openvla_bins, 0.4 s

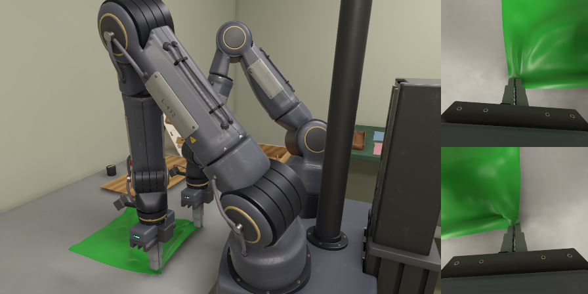R -66 224 897, -1 95 30, 43 -27 86, 2. L -156 279 720, -1 95 30, 44 -26 86, 2. Base. Camera 510, 1 -95 -30

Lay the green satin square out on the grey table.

141 135 123 128 128 128 7 141 135 124 128 128 128 7 128 128 128
